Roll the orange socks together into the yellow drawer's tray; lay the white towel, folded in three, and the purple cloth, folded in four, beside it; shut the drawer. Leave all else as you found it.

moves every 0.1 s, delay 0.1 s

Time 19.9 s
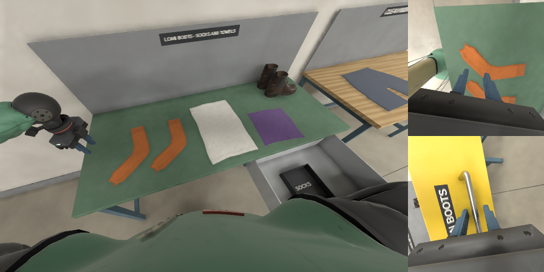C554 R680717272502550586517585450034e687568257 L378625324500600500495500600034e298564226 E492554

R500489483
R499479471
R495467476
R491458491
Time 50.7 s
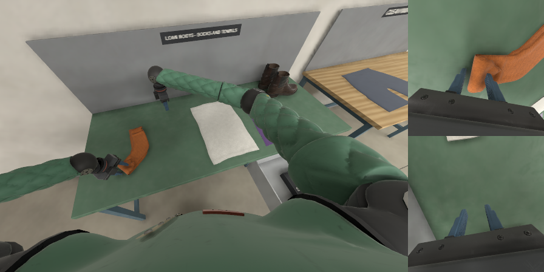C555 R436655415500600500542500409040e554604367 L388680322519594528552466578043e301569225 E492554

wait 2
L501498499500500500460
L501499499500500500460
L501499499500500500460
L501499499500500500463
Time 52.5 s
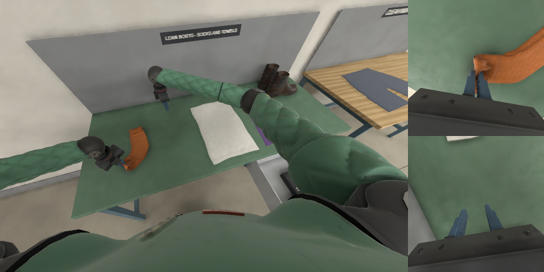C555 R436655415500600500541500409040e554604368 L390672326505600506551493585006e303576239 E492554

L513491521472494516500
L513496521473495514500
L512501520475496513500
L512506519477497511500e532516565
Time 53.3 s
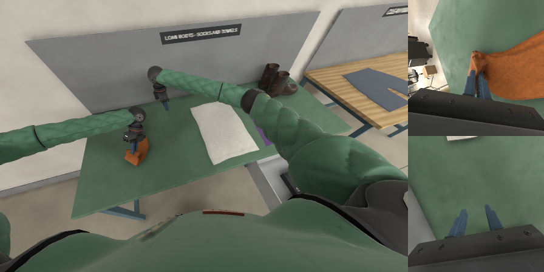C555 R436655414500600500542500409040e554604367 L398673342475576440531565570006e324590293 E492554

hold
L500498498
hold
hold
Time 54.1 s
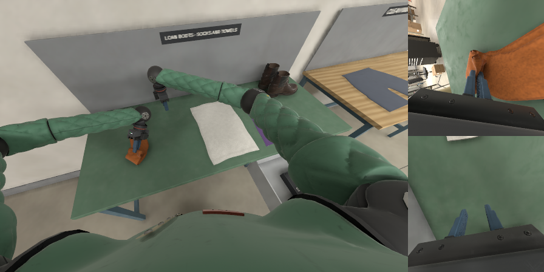C555 R436655414500600500542500409040e554604366 L399674344473571435528571565006e328589299 E492554

L501498499500500500540
L501499499500500500521
hold
hold
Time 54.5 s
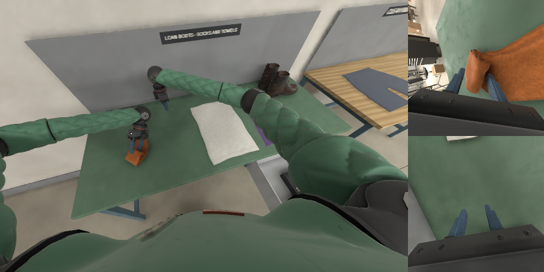C555 R436655414500600500542500409040e554604366 L399674344473571435528571565051e328589299 E492554

L501498499
L503493503e505494510
L507485511e509481521
L508479513505500498500e505470519
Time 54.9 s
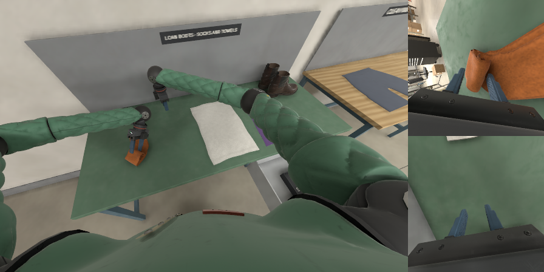C555 R436655414500600500541500409040e554604366 L400673345473571435528571565051e328588300 E492554

L505478506513500495500e491471498
L499480496522500491500e476477472
L494483487527500489500e466483451
L491491481529501487500e464494436
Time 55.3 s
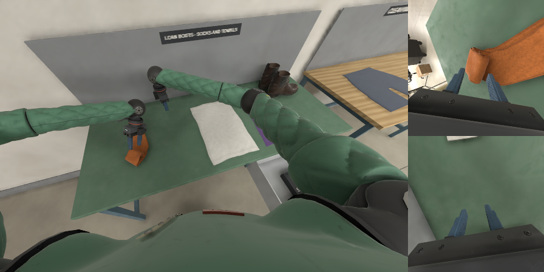C555 R436655414500600500541500409040e553604366 L400665346480585452534552578051e323576297 E492554

L490499478530502486500e465499426
L490506476530503486500e469496422
L489509475530504486500
L489509475530505486500
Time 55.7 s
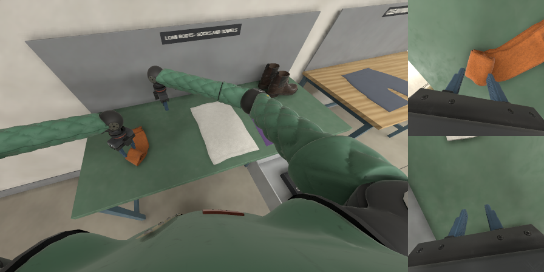C555 R436655415500600500542500409040e554604367 L396665339498600493543508590051e308572268 E492554

L489509473531505485500
L492505478524504488500
L496502489512502494500
hold
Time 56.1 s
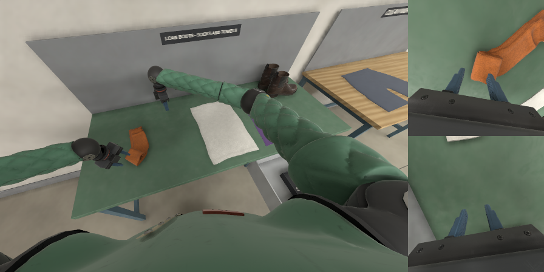C554 R436655415500600500542500409040e554604368 L392668330516595528546467583051e301567235 E492554

hold
hold
hold
L501498497
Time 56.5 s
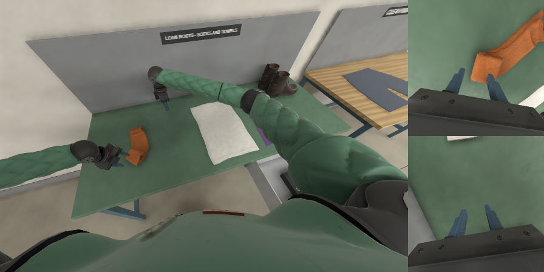C555 R436655415500600500541500409040e554604367 L392669330517594529546466582051e301566232 E492554

L501497496
L501498497
hold
hold
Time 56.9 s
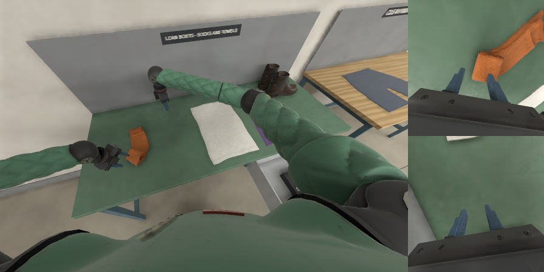C555 R436655415500600500542500409040e554604367 L392669329517594529546466582051e301566232 E492554

hold
L504508507506502497500
L506517514512504494500
L505522513510503494500
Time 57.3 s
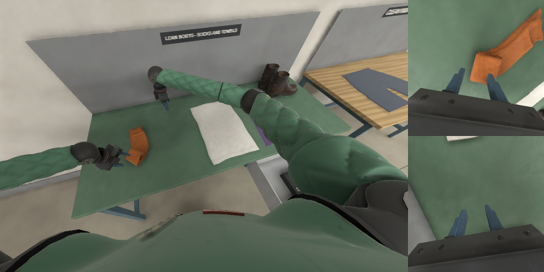C555 R436655415500600500542500409040e554604367 L392671332520592534546461580051e301566232 E492554

L503520507505502497500
L503512503
L502503501501500500500
hold
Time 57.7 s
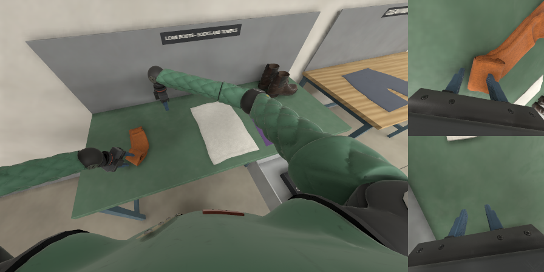C555 R436655415500600500542500409040e554604367 L394678335525589539546453575051e302570234 E492554

hold
hold
hold
hold
L502500500
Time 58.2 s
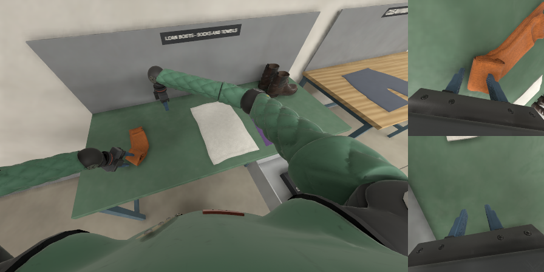C555 R436655415500600500542500409040e554604367 L393678335525588540546453575051e301570234 E492554

hold
L501499500
hold
L501498499
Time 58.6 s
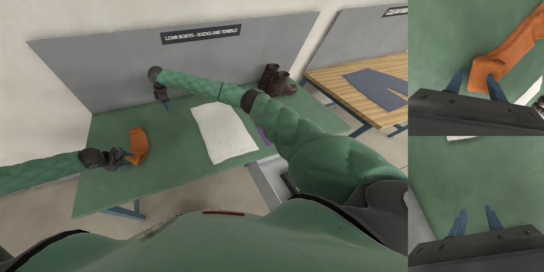C555 R436655415500600500542500409040e554604367 L393678335525588540546453575051e301570234 E492554

hold
L501498499500500500460
L501499499500500500460
L501499499500500500460
hold
L501498499500500500471
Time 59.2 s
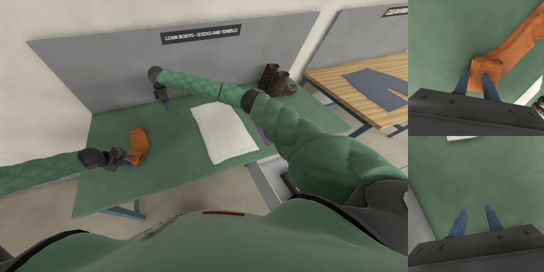C555 R436655415500600500542500409040e554604367 L393678335525588540546453575019e301570234 E492554

hold
hold
hold
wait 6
L502494502495498504500
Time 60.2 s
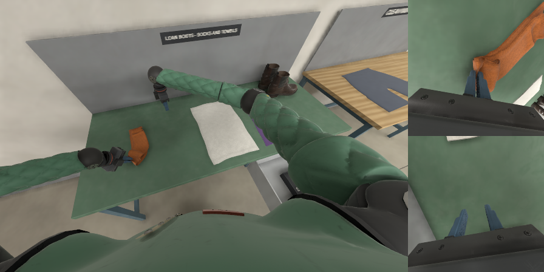C555 R436655415500600500542500409040e554604367 L393678335525588540546453576005e301570234 E492554

L502485506484494509500
L502479509475490512500
L502479510472487512500e510506560
L502481513471485511500
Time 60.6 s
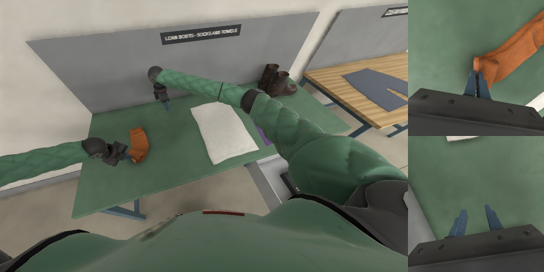C555 R436655415500600500542500409040e554604368 L393674338513596524543473586004e303571244 E492554

L502485515472483509500
L502490516473481507500
L502492517474480506500
L502495517475482504500
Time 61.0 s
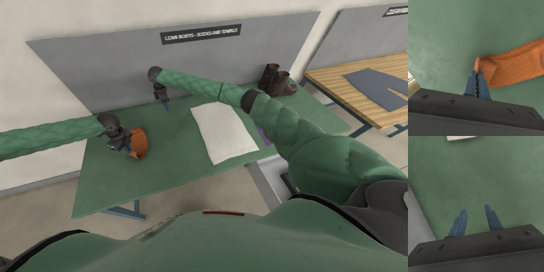C555 R436655415500600500542500409040e554604367 L394669343500599486522514597004e308574267 E492554

L502499518475483503500e523511550
L502503518476486501500e524512547
L503506519476488500500
L503508518477489499500
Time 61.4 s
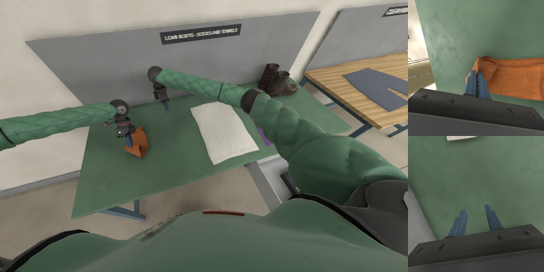C555 R436655414500600500541500409040e554604367 L394668351503588452498548588004e316577285 E492554

L502509518477489498500
L501507514482492498500
L502503507
hold
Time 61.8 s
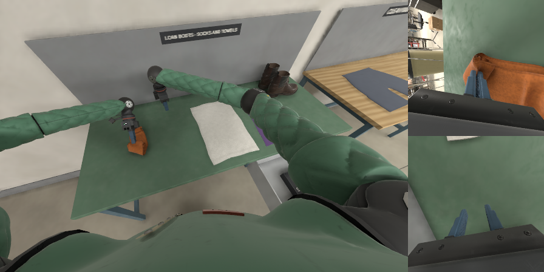C555 R436655414500600500541500409040e554604366 L395672358514568428488573567004e326584298 E492554

L501498498500500501500
hold
hold
hold
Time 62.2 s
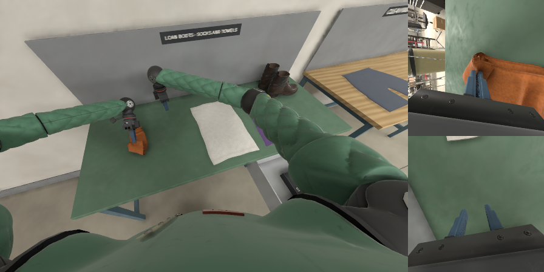C555 R436655414500600500541500409040e554604366 L395672359514567427488574566004e326585299 E492554

hold
L501498499500500500540
L501498499500500500540
L501498499500500500540
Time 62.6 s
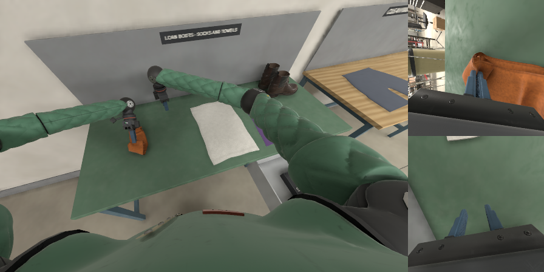C555 R436655414500600500542500409040e554604366 L395673359514567427488575566004e326585299 E492554

L501498499500500500540
L501499499500500500520
hold
hold
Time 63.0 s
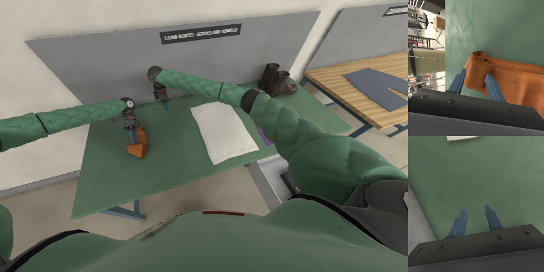C555 R436655414500600500542500409040e554604366 L395673359514567427488575565053e326585299 E492554

hold
hold
hold
L501493504
L502485513501500500500
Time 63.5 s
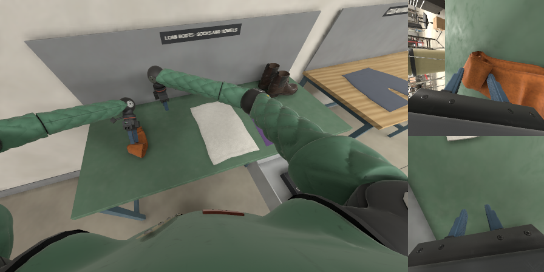C555 R436655414500600500542500409040e554604366 L395673359514567427488575565054e326585299 E492554

L502480515505500501500
L502479508513500503500e495486498
L501481497521500504500e483481481
L500483489526501505500e477482469
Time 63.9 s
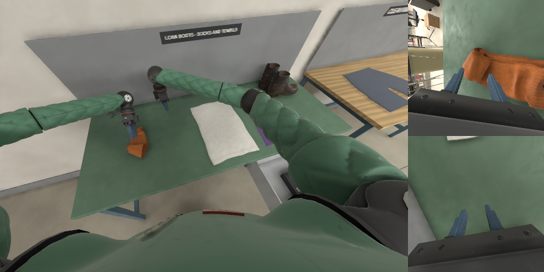C555 R436655414500600500541500409040e554604366 L395666363512576436486566574054e325581298 E492554

R501498498 L499489483529503504500e477486464
L499495481530506502500
L500501481529510501500
L500505480529512500500
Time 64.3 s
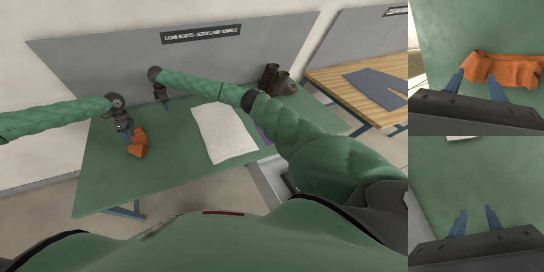C555 R436655414500600500542500409040e554604367 L394662357506596471490529595054e314574283 E492554

L500507478528514500500
L499507478528514500500
L500506478528514499500
L501505478528514499500
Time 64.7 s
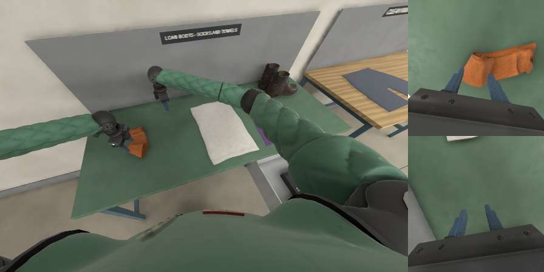C555 R436655415500600500542500409040e554604367 L394666349505599511509489599054e306572261 E492554

L501503482522511500500
L501501490512506500500
hold
hold
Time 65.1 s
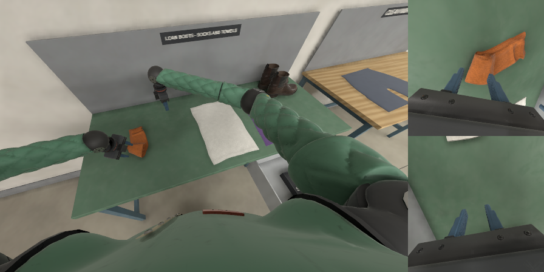C555 R436655415500600500542500409040e554604368 L394667344508593535522464591054e303571245 E492554

hold
L504510503507509498500
L507520506514517495500
L505524505512515496500
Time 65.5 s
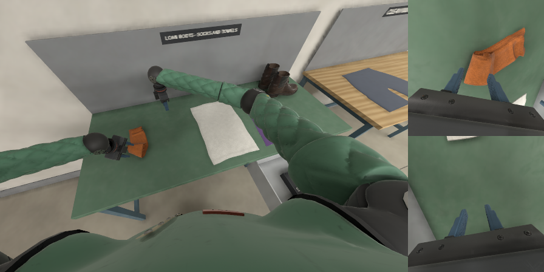C555 R436655415500600500542500409040e554604367 L395670344513591540528458586054e302571244 E492554

L502521504506507498500e502507508
L502513503
L501504501501501500500
hold
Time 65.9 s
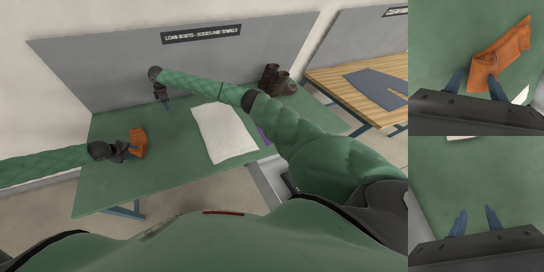C555 R436655415500600500542500409040e554604367 L396678347520587545535450579054e303573244 E492554

hold
hold
hold
hold
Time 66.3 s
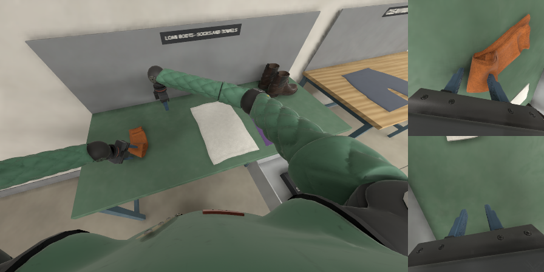C555 R436655415500600500542500409040e554604367 L396677346521587546535450579054e303573243 E492554

L501499499500500500460
L501499499500500500460
L501498499500500500460
L502498499500500500490
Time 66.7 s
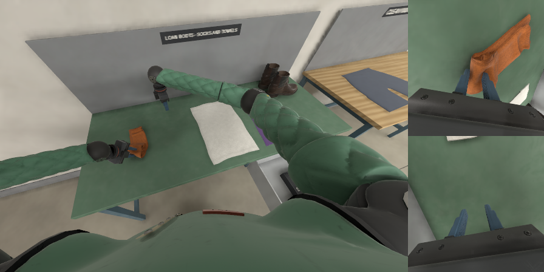C555 R436655415500600500542500409040e554604367 L395678346521587546535450579017e303573243 E492554

L502498499500500500494
L501499499500500500495
L501499499500500501493
hold
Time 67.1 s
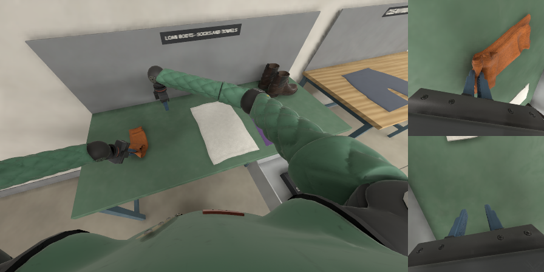C555 R436655415500600500542500409040e554604367 L396678346521587545535450579007e303573243 E492554

hold
hold
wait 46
L500494502494497502500
L500485506482492506500
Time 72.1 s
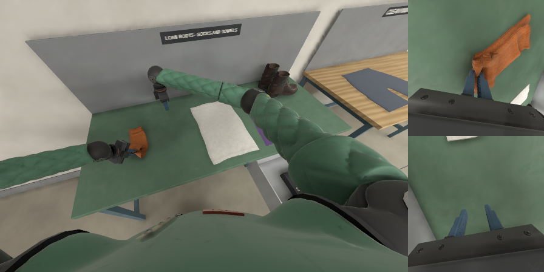C555 R436655415500600500542500409040e554604367 L396678346520587545535451580008e303573244 E492554

L500478510472489509500
L501478511469487509500
L500481512469484506500
L499486513471481504500e517501555
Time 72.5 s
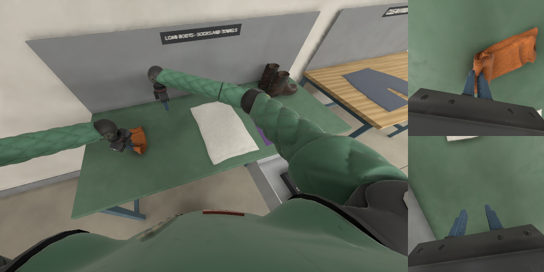C555 R436655415500600500541500409040e554604367 L395670351505599511524488596008e306573259 E492554

L498489515473479502500e518501551
L499490517473478501500
L499494518473479500500
L499499518474481499500
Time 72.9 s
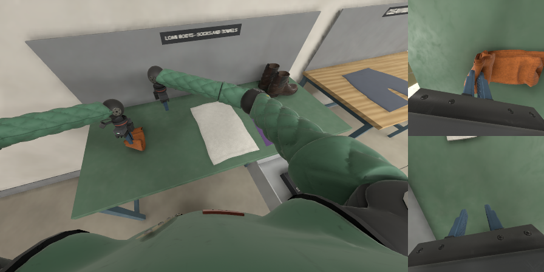C555 R436655415500600500542500409040e554604367 L394667357505596474494526596008e312573278 E492554

L499503518474484497500
L499507518475486494500
L498509519475487493500
L498510519476488493500e530523538
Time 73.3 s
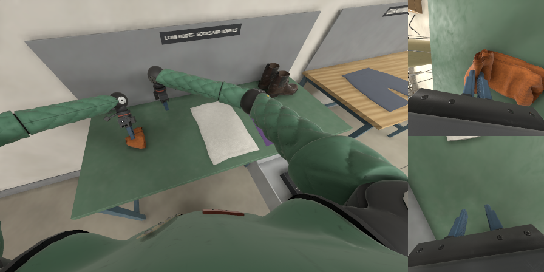C555 R436655414500600500541500409040e554604366 L393669365520580443477560577008e320579292 E492554

L499508515481490494500
L500502507491495497500
hold
hold
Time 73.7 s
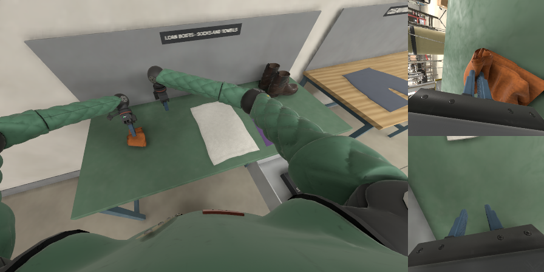C555 R436655414500600500541500409040e554604366 L392672370532564430474577558008e328585300 E492554

hold
hold
L501499500500500500540
L501499500500500500540
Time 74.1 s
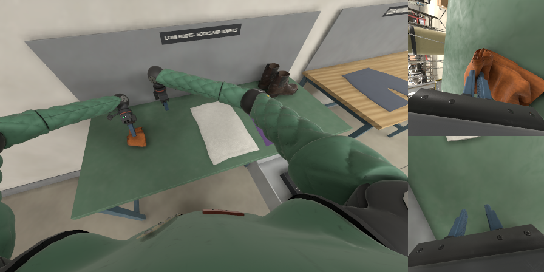C555 R436655414500600500542500409040e554604366 L392672370532564430474577559008e328585301 E492554

L501499499500500500540
L501498499500500500529
hold
L501498499
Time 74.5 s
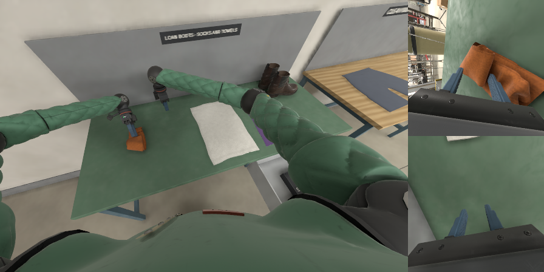C555 R436655414500600500542500409040e554604366 L392672370532564430474577559058e328585301 E492554

hold
hold
L501497500
L500490508501500501500
L499482515502500502500
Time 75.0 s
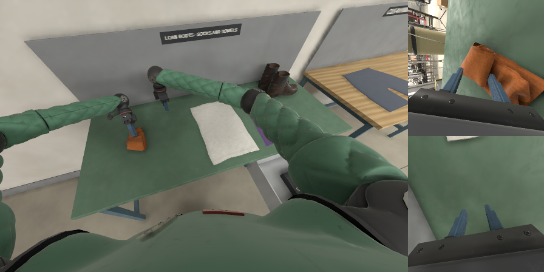C555 R436655414500600500542500409040e554604366 L392672370532564430474577559058e328585301 E492554

L499478512509500504500
L501479502517500507500
L501482491524501510500e480479478
L502486486527503511500e479480473
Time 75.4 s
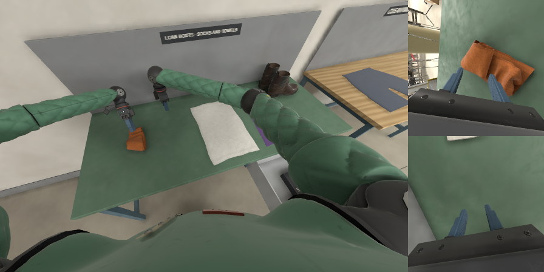C555 R436655414500600500541500409040e554604366 L392664373526577442469564570058e325580298 E492554

L503491483529506510500e479485468
L503496482530509508500e481489467
L503503481529512506500
L503506481528514506500
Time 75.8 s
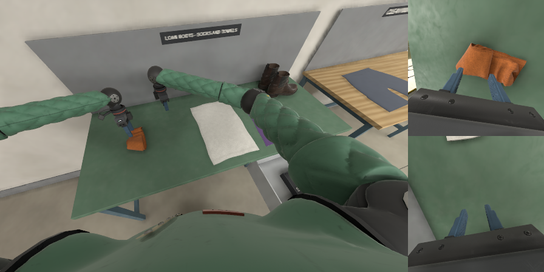C555 R436655414500600500542500409040e554604367 L392662368511597477471525592058e315572284 E492554

L504507480528516506500
L505505480528516505500
L505504479528516505500
L505503480526515505500
